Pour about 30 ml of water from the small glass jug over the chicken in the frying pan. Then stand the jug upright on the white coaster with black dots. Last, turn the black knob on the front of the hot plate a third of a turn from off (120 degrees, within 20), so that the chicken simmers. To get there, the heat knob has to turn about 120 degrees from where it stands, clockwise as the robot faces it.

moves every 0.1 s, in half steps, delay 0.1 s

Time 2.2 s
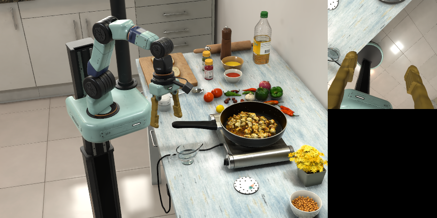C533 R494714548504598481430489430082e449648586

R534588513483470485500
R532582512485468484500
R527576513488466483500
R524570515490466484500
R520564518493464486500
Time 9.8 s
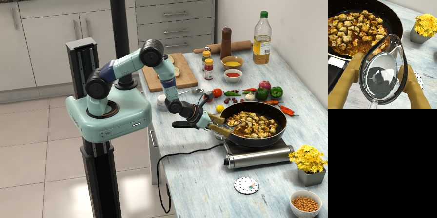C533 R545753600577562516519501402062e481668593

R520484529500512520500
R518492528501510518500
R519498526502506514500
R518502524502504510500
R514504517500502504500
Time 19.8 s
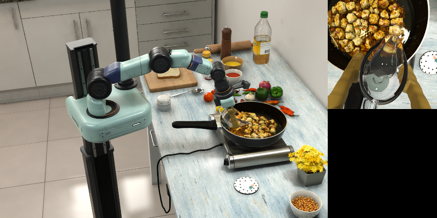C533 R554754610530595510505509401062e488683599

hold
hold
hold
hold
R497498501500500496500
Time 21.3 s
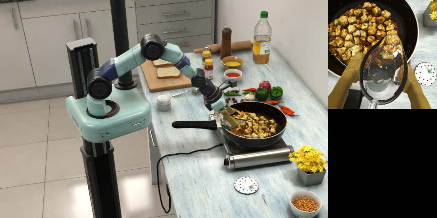C533 R553752610561579508507505400062e481670601

R498490481501504489500
R497492468500506487500
R498492457498508481500
R500494452497510477500
R503498451496510474500
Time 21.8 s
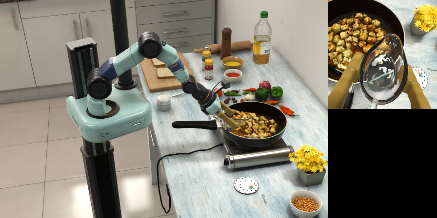C533 R553750603573569504503503400062e481668598

R504506449495510473500
R505510445496510476500
R507518442496510485500
R510526441499510493500
R512532441499512497500
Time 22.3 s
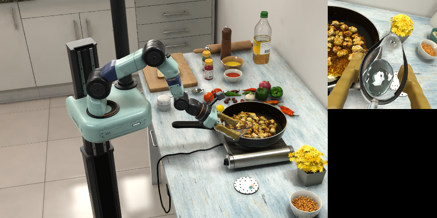C533 R555754589584554496495500400062e485676591

R515538443500512500500
R518540447499510502500
R516544450499510502500
R517546453500510500500
R517550457500510500500
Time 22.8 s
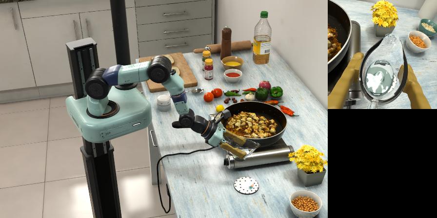C533 R559765574584553488486500401062e489689584

R517554464500510500500
R514554469500510500500
R511552476
R507548485499504502500
R503538493
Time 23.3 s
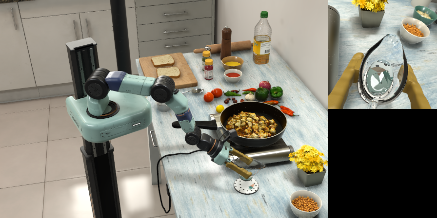C533 R563779565583553482479500402062e489705582

R502526496
R499516497
R498510499
R500506500
hold
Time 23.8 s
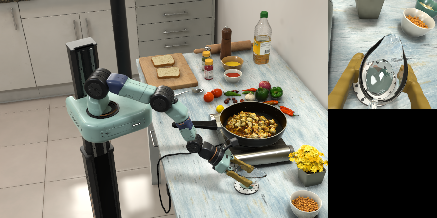C533 R564785564583553481478500403062e488711582

hold
R500502500500500500520
R500502500
hold
R500500500
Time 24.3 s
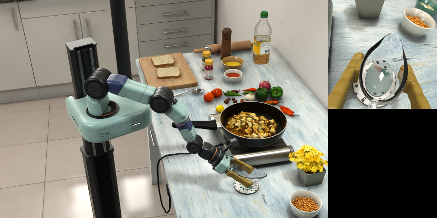C533 R564785565583553481478500403072e488711582

hold
hold
hold
hold
hold
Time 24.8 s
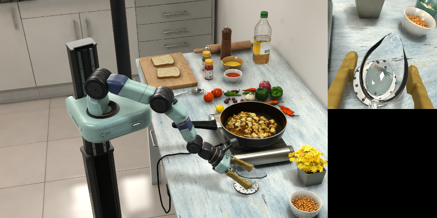C533 R564785565583553481478500403082e488711582

hold
R498498499
R495488502
R492474503
R487454505
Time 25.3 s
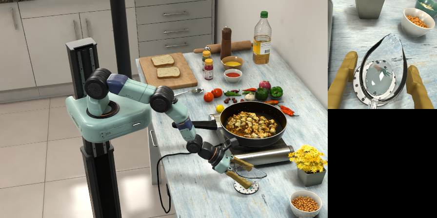C533 R563783565583553481478500403082e489707582

R481440507
R484448506
R489466504
R495484502
hold
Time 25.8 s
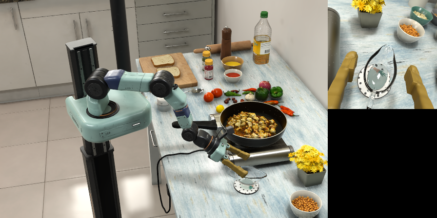C533 R560772566583553481478500403082e489694582

hold
R499486502502500501460
R496472505505498503460
R489458510510494511460
R478454519515492520460
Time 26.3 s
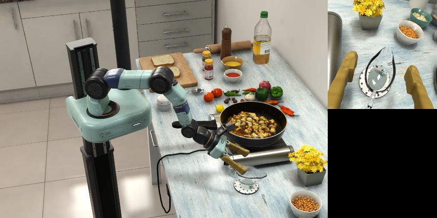C533 R559768567582555483479502402070e488687582

R466458531514490526500
R457470540512486532500
R453484544506486534500
R450498545499486535500
R451508544492486536500
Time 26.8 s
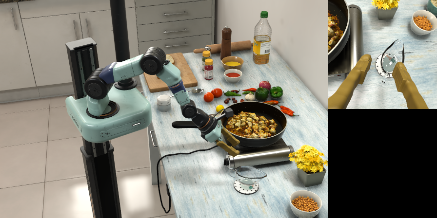C533 R549759576565576497488507401039e482672585

R454516543487486534500
R459524541481484531500
R464532536476484529500
R472538531474486523500
R480542524470488517500
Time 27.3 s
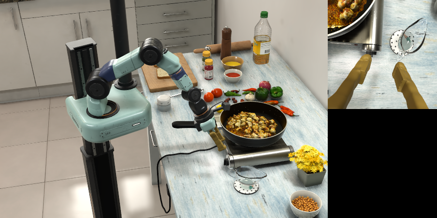C533 R538765586541590490502488401039e483672594

R490546517467488514500
R498548514466488511500
R503546508469490505500
R506542505471490500500
R507534503480494500500
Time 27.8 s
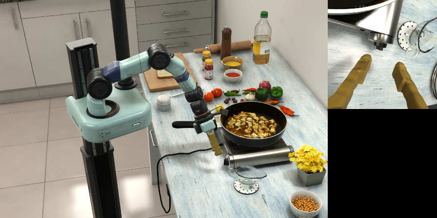C533 R537777590535588467514460409039e488686605

R508528502490496498500
R504516500496498498500
hold
hold
R503502499
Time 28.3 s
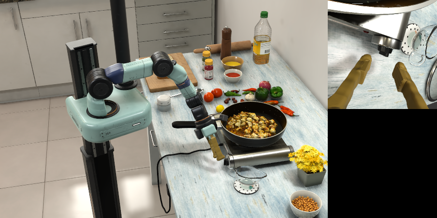C533 R538782591537585461516453413039e489690607

R505506498
R509514495
R515520491
R518522490
R517520492
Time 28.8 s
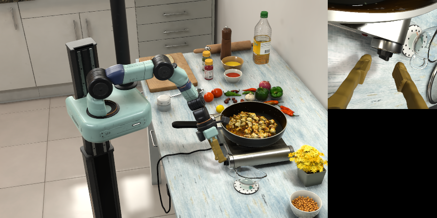C533 R541786589536585461516453413039e490696606

R511514494
R506508496
R503504499
hold
hold
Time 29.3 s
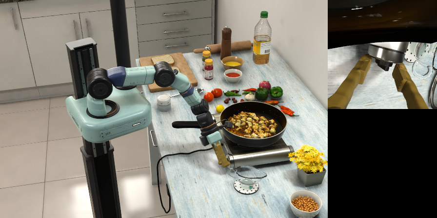C533 R543789588536585461516453413039e490699605

hold
R500500500500500500481
hold
hold
hold
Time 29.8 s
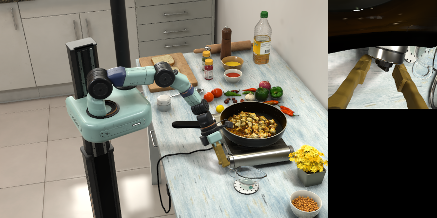C533 R543789588536585461516453413039e490700605

hold
hold
hold
R500500500500500500493
R500500500500500500504
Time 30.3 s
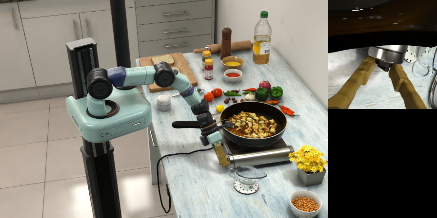C533 R543789588536585461516453413026e490700605

hold
hold
hold
hold
hold
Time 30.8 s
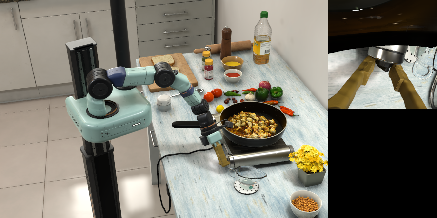C533 R543789588536585461516453413026e490700605

R500500500503500499500
R500500500506500501500
R500500500514502504500
R497500501519502507500
R497500501523502506500
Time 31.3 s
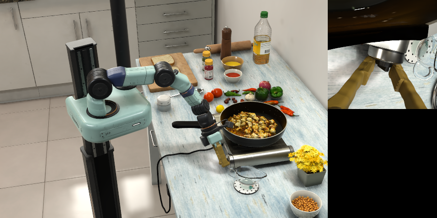C533 R543789588535588468516460410026e490698602

R497500501526502505500
R498500499525502507500
R498500499523502506500
R498500499523502506500
R498500499525502507500
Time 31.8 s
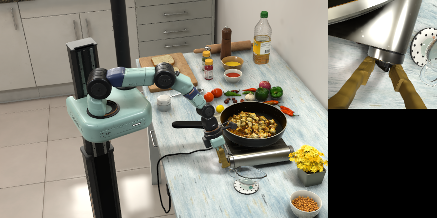C533 R543789589529595490517484403026e491696594

R498500499528502506500
R498500499533500504500
R497500501535502501500
R497502501535502496500
R497502501536504493500
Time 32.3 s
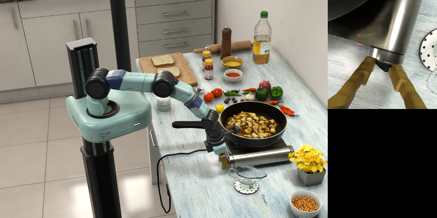C533 R543789589526595519517515403026e490700584

R499502502535506492500
R499502502534506494500
R499500502532506493500
R500500500527506495500
R498500499521504497500
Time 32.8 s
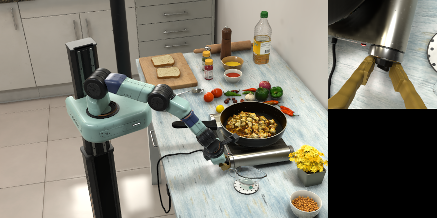C533 R544789590535581547516544412026e487708575

R498500499516504499500
R498500499509502500500
hold
hold
R498500499502500501513
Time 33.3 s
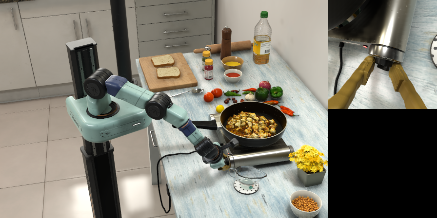C533 R544789590536576554515552416026e486712574

hold
hold
hold
hold
hold
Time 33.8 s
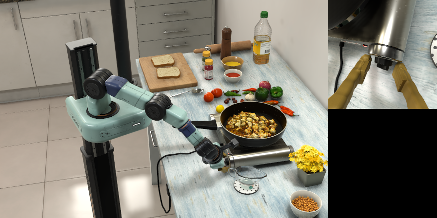C533 R543789590536576554515553416039e485712573

R500500500
R500500500496500500500
R498500499491500500500
R498500499486498502500
R498500499479496503500
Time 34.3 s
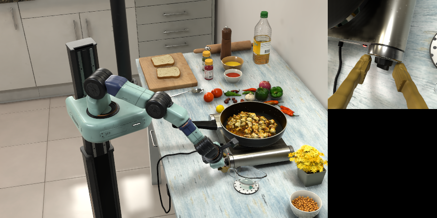C533 R543789590536578551515549414039e486709574

R499500497471496506500
R499500497465494508500
R499500497463494509500
R497498497463496509500
R497498497464498507500
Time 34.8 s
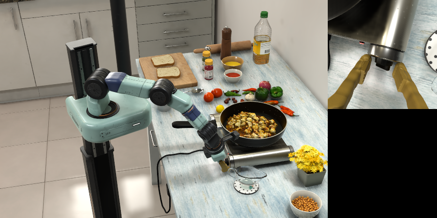C533 R543789589528592527517523404039e490700583

R499500497463498505500
R499500497462500500500
R499500497467500496500
R501498498470500493500
R501500498472500494500
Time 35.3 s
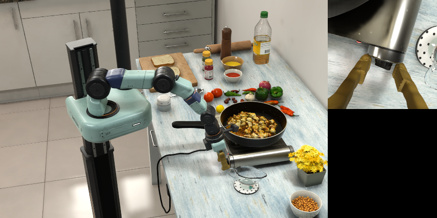C533 R543789589527596496518491402039e491696593

R501500498475500493500
R499500497475500493500
R501498498472500494500
R502498496468500492500
R502498496469500490500
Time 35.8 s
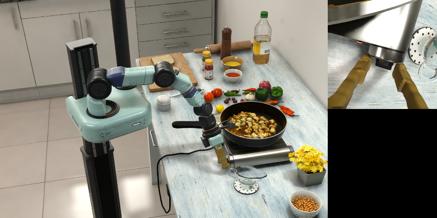C533 R543789589533590473517466408039e490697602

R503498499475500493500
R503498499482500496500
R501498498488500497500
hold
hold
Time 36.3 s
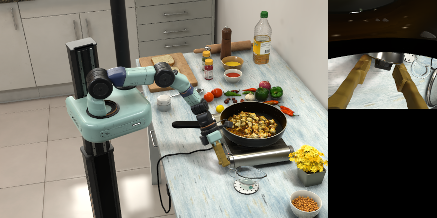C533 R543788588537582457515449415039e489701606

R500500500
hold
R500500500500500500481
hold
hold
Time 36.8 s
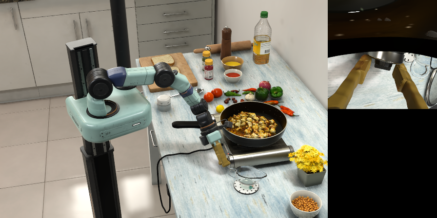C533 R544788588537582457515449415039e489701606

hold
hold
hold
hold
R498500499500500500493
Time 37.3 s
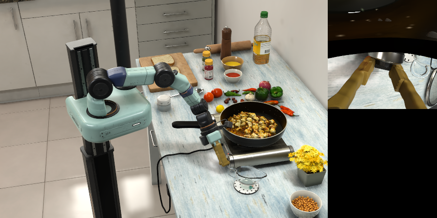C533 R544789588538582457515449415026e489701606

hold
hold
R498500499504500502500
R498500499508500502500
R498500499514500504500
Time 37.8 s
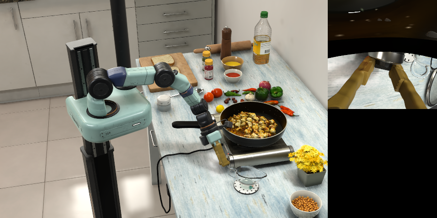C533 R544789588537583459515451414026e490700605

R497502501522500506500
R497502501527502508500
R497502501529502509500
R498502499527502508500
R498502499525500507500
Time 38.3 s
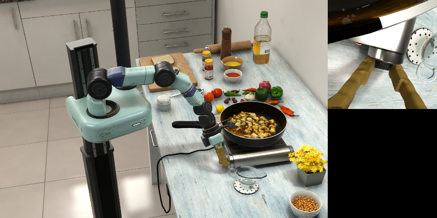C533 R543789589532593479517473405026e491696598

R498500499523500506500
R498502499525500507500
R498502499527500508500
R498502499532500506500
R498502499534500502500
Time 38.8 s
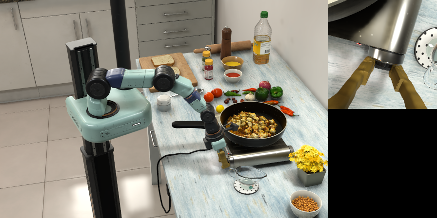C533 R543789589526597503518499402026e491698589

R498502499536502499500
R499502502537502495500
R499502502536504493500
R499502502535506492500
R500502500535506492500
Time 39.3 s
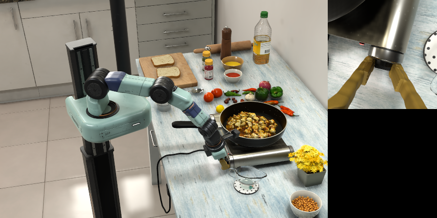C533 R543789590531589535517531406026e488703578

R500502500531506495500
R500502500526504496500
R500502500519504498500
R498502499512502499500
hold
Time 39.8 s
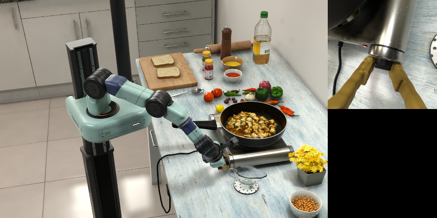C533 R543789590537576553515552416026e486711573

R498502499
hold
hold
R498502499499500502513
hold
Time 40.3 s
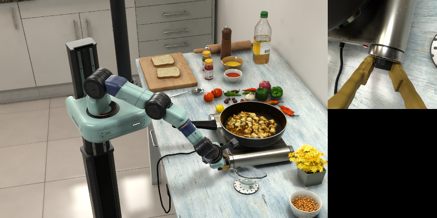C533 R543789590537576554515553416026e485712573

hold
hold
hold
hold
hold
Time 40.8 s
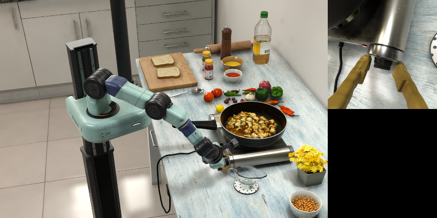C533 R543789590536576554515552416039e485712573

hold
hold
hold
R496496498
R489490495
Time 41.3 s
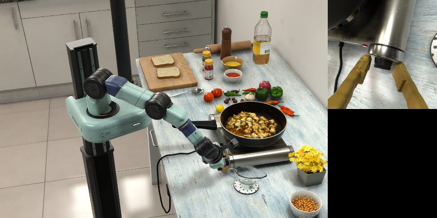C533 R543789590536576554515552416039e486711573

R476478489
R460462486
R449448485
R449442492
R458450496
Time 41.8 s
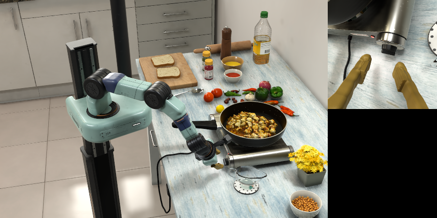C533 R534779587537576553514552416039e484692569

R471466500
R484480501
hold
hold
hold
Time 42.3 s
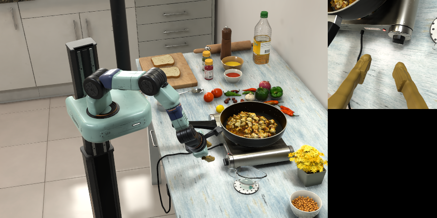C533 R529773587536576554514552416039e482686569

hold
hold
hold
hold
hold
